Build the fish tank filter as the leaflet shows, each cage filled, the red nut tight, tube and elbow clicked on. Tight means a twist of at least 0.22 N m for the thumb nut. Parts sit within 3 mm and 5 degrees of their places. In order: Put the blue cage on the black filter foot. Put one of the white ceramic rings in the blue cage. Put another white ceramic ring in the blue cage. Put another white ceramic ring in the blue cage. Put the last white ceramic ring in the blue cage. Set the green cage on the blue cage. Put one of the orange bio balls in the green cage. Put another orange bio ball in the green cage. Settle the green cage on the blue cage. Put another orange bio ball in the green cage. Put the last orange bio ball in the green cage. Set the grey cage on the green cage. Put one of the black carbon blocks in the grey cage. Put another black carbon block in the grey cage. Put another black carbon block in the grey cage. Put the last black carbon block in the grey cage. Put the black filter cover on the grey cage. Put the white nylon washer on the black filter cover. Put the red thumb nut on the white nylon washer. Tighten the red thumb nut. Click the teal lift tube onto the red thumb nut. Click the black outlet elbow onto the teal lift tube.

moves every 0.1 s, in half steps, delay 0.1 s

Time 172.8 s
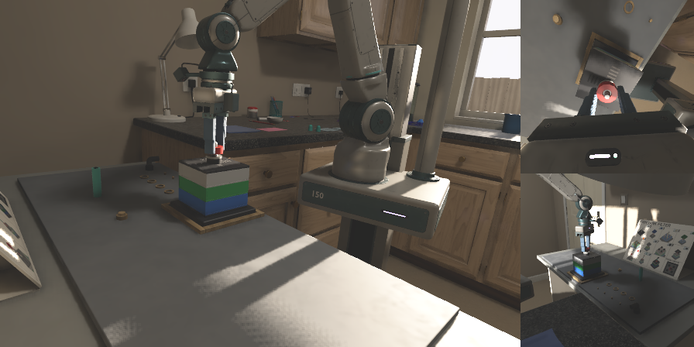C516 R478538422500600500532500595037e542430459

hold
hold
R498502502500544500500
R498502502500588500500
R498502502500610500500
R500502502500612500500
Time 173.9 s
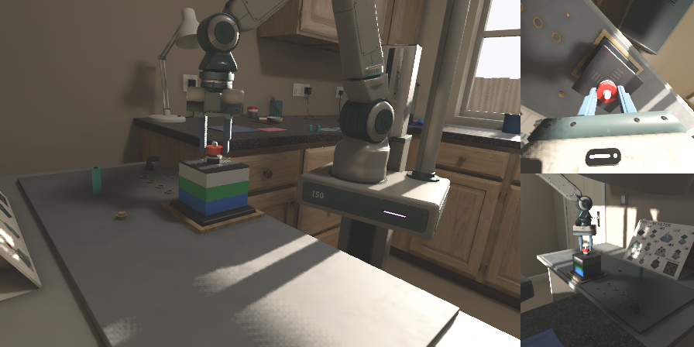C516 R478538422499600500599501486037e544430455

R502502502500612498500
R502502502500612498500
R502502502500612498500
R502502502500610498500
R502502502500610498500
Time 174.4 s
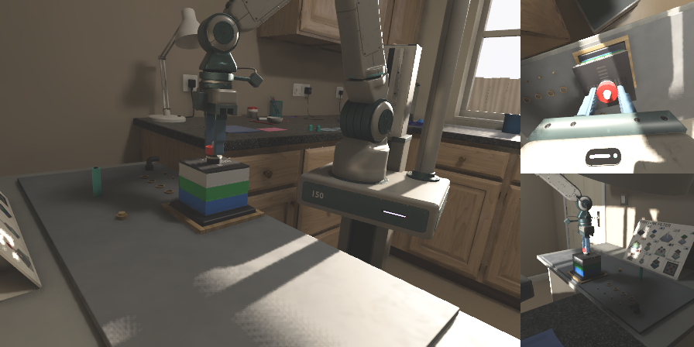C516 R477538422499600500541500409037e545430452

R502502500500612498500
R502502500500612498500
R502502500498612498500
R502502500498612498500
R502502500500612498500
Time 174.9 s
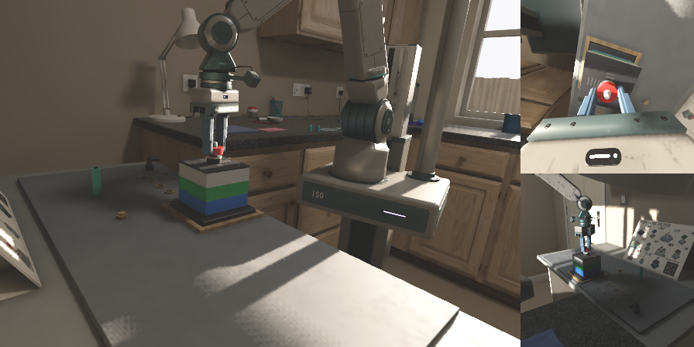C516 R477538422499600500446500416037e547431448

R502502500500610500500
R502502498500610500500
R502502498500610498500
R500502498500612498500
R500502498500612498500
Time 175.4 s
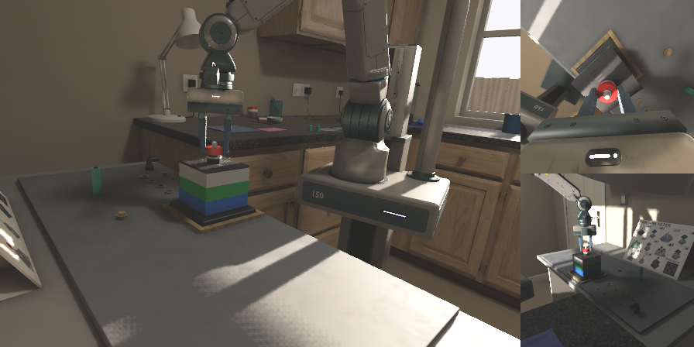C516 R478538422499600500400499499037e549431444

R500502498500612498500
R500502498500604500500
R500500498500566500500
R498500498500526500500
hold
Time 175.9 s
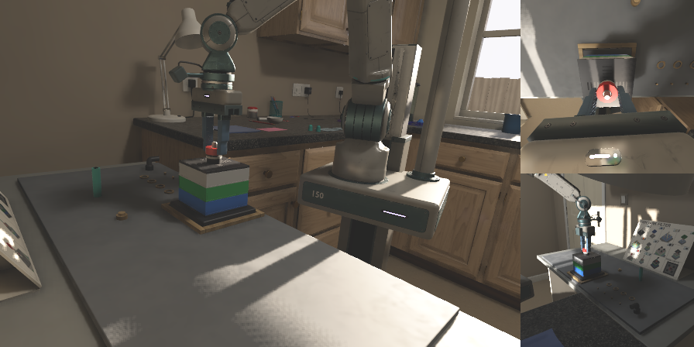C516 R478538422499600500429500571037e551433439

hold
R498502498500500500510
R498504498500492500500
R500504500500456500500
R500500502500416500500
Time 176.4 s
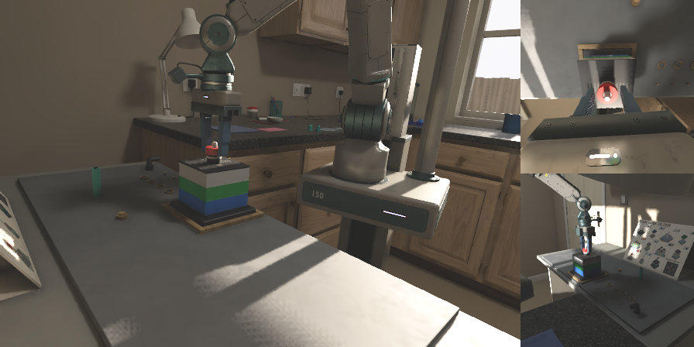C516 R478538422500600500427500568047e551433438

R500498500500394500500
R500500500498390500500
R500500500498392500500
R500498500500392500500
R500498498500392500500
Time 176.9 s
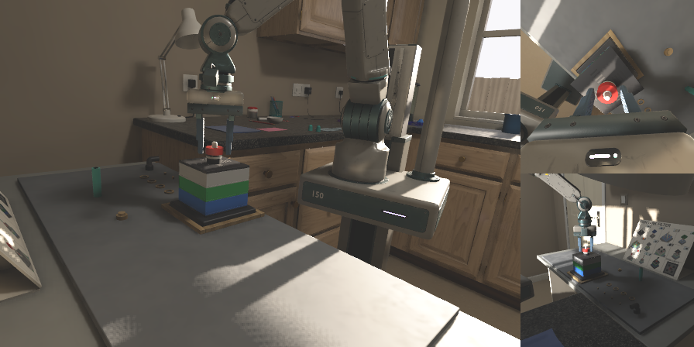C516 R478538422500600500402500481047e548432443

R500500500500392500500
R500500502498392500500
R500500500498390500500
R500500500500390502500
R500500500500392502500
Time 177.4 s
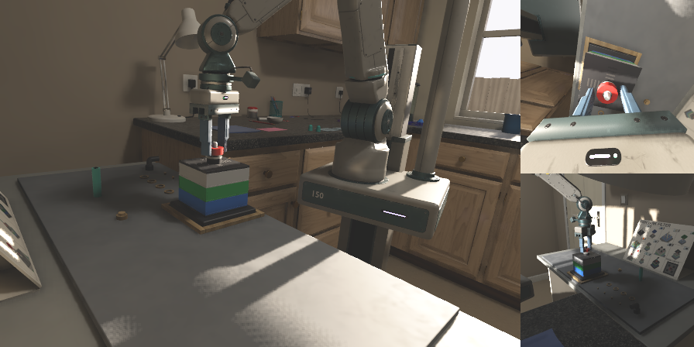C516 R478538422500600500462500408047e546431448

R502500500500392500500
R500500500500392500500
R500500500500392500500
R500500500500392500500
R500500500500390500500
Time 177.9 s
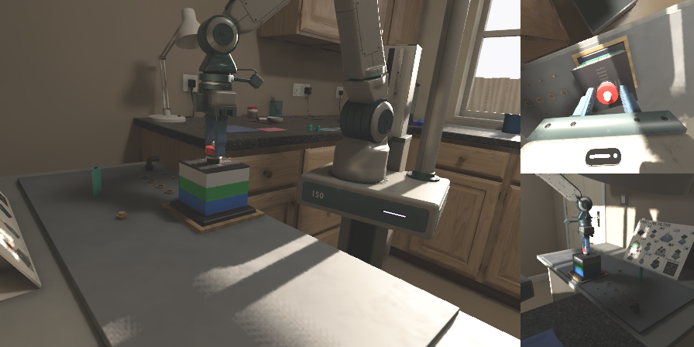C516 R478538422500600500555500417047e545430451

R500498500500390500500
R500498500498392500500
R500500500498392500500
R500500500500392502500
R500500500500392502500
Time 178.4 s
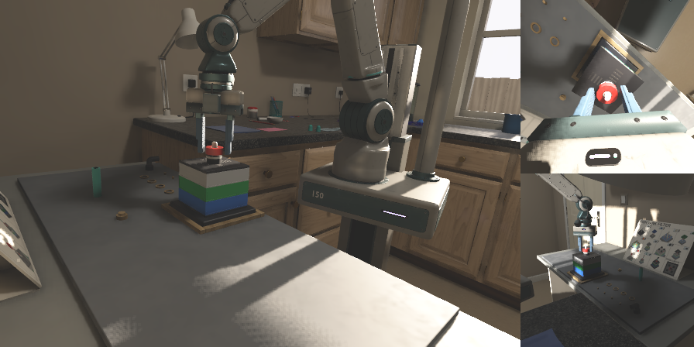C516 R478538422500600500600500500047e543430455

R500500500500392500500
R500500500500398500500
R500500500500434500500
R500500500500474500500
R500500500
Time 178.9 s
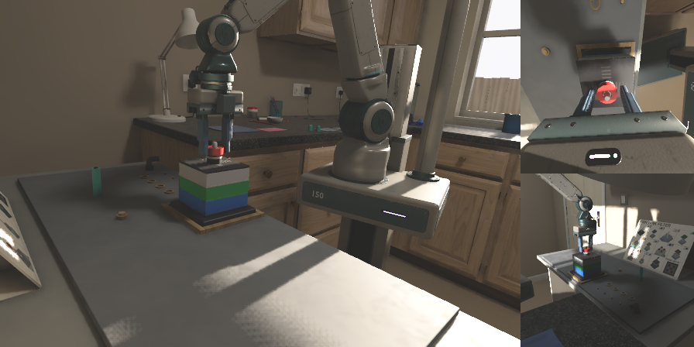C516 R478538422500600500571500570047e542430457

hold
R500500500500502500486
R500500500
R500500500500500500500
hold
R500500500500500500494
hold
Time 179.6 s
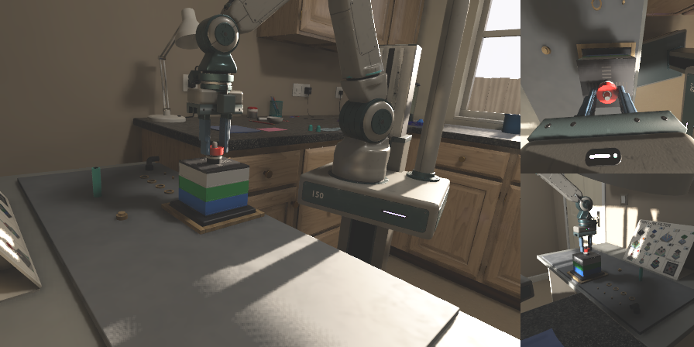C516 R478538422500600500571500570037e541430457

hold
R500500500500544500500
R500500500500588500500
R500500500500606500500
R500500500500608500500
R500500500500608500500
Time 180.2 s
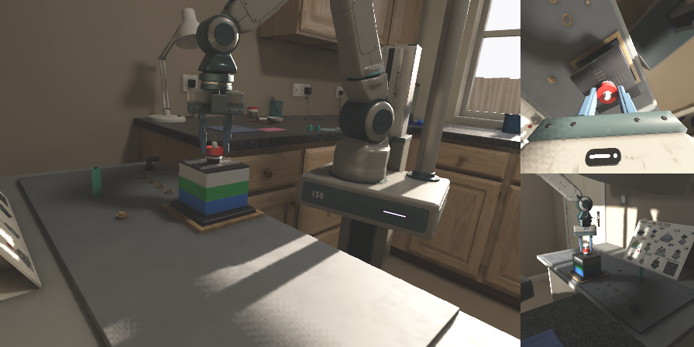C516 R478538422500600500598500519037e542430456

R500500500500608500500
R500500500500610498500
R500500500500610498500
R500500500500608498500
R500500500500608498500
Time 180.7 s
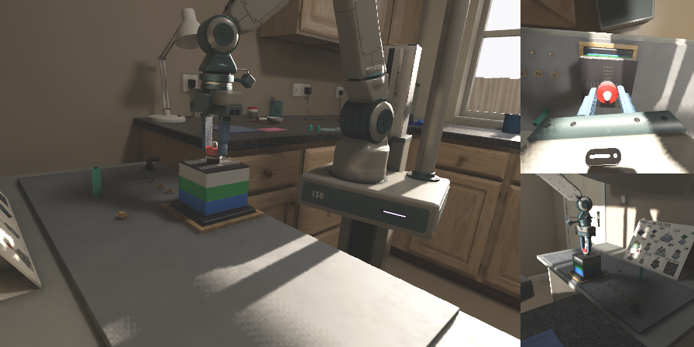C516 R478538422499600500570500429037e544430453

R500500500500608498500
R502500500500610498500
R502500500500610498500
R500500500500608498500
R500500500500608500500
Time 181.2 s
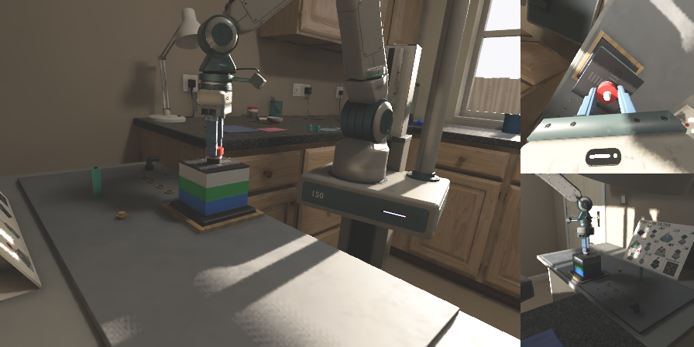C516 R478538422500600500480500402037e546431449

R500500500500608500500
R500500500500610500500
R500500500500610498500
R500498500500608498500
R500498500500608500500
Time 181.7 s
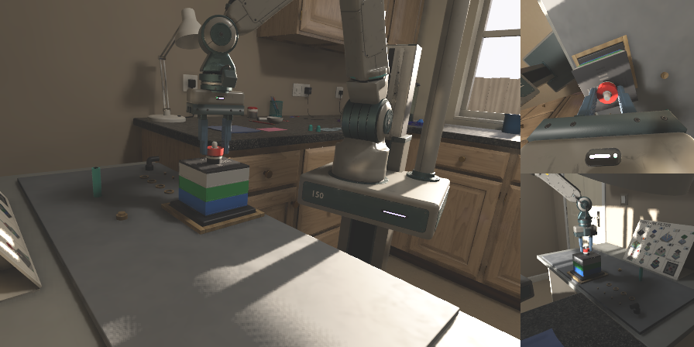C516 R478538422500600499407500463037e547431445

R500498500502608498500
R500498500502608498500
R500498500500608500500
R500498500500602500500
R500498500500566500500e508506479
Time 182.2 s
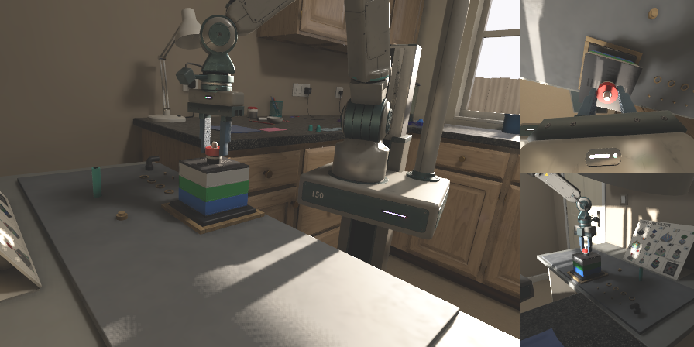C516 R478539422500600500417500555037e550432440

R500498500500526500500
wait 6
R500496500
hold
hold
R500498500500500500510
R500500500500492500500
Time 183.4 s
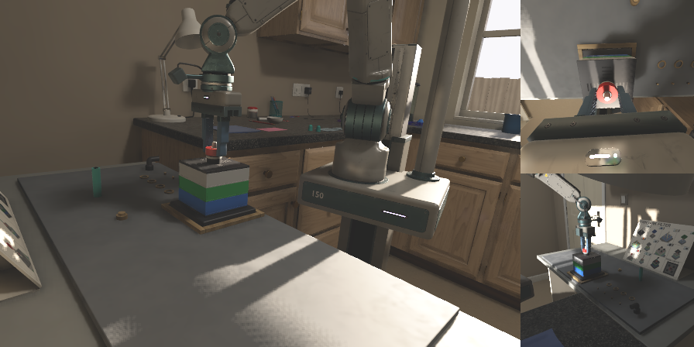C516 R478538422500600500429500571037e551433438

R500500500500456500500
R500500500500418500500
R500500502500396500500
R500500500500392500500
R500500500500390500500
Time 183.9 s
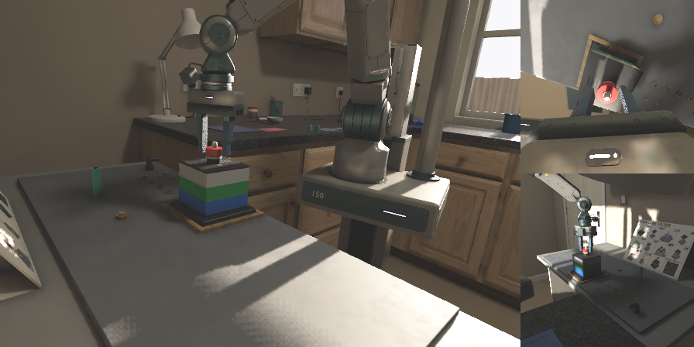C516 R478538422500600500404500529047e550432441

R500500500500390500500
R500500500498392500500
R500500500498392500500
R500500500500392500500
R500498500500392500500
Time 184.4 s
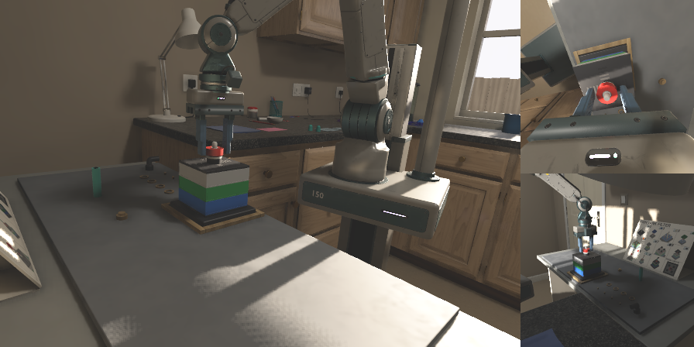C516 R478539422500600500423500436047e547431446

R500498500500392500500
R500500502500392500500
R502500500500390500500
R500500500498390500500
R500500500498392500500
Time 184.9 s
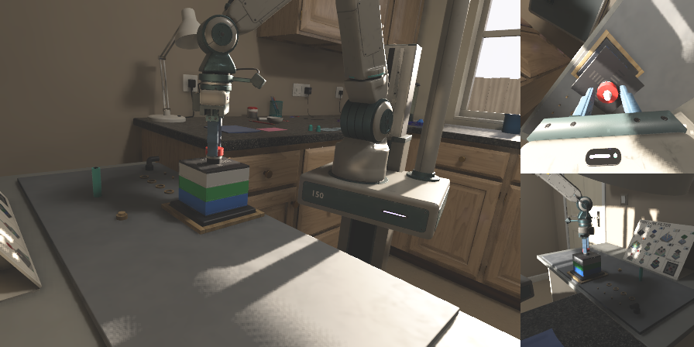C516 R478538422500600500510500401047e545431450

R500500500500392502500
R500500500500392502500
R500500500500392500500
R500500500500392500500
R500500500500390500500
